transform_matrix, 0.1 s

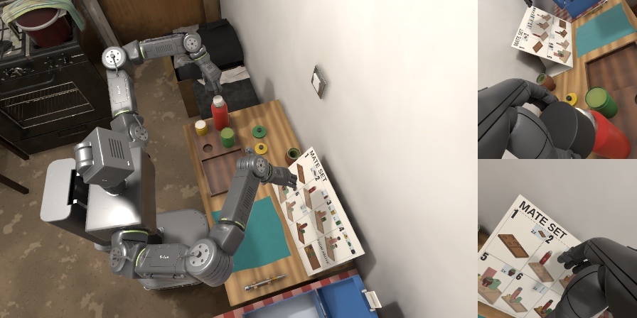R 569 -13 314, 0 0 -100, 100 0 0, 81, tips 13 -10 103, 18 89 104, 3 90 105, -11 90 102, -24 88 86. L 380 461 286, -1 1 -100, -61 79 2, 50, tips 12 -8 105, 21 -70 105, 6 -71 105, -9 -35 47, -18 -36 43. Base. Camera 417 -397 1300, 3 44 -90, 99 -14 -4
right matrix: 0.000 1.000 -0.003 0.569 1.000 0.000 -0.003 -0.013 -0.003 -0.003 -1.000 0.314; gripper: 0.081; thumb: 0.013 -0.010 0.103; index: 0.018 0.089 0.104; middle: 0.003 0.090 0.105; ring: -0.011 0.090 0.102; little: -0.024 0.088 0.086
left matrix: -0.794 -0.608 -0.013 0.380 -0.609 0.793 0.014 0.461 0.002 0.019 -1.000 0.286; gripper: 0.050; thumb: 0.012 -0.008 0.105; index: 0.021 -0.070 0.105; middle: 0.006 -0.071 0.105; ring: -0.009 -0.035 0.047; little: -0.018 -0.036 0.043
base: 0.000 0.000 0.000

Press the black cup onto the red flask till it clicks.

right matrix: 0.000 1.000 -0.003 0.568 1.000 0.000 -0.002 -0.014 -0.002 -0.003 -1.000 0.315
left matrix: -0.788 -0.616 0.000 0.397 -0.616 0.788 0.003 0.435 -0.002 0.003 -1.000 0.277; gripper: 0.035; thumb: 0.020 -0.063 0.078; index: 0.017 -0.038 0.096; middle: 0.005 -0.042 0.094; little: -0.018 -0.035 0.043
